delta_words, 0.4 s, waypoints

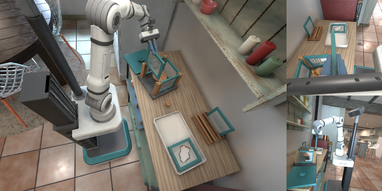R 137 525 617, 41 57 -71, -87 0 -50, 11. Base. Camera 880, 11 86 51, 99 -13 0

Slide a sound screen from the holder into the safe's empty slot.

R right 1 down 109 near 1 tipaway 0 close 11 B500500500
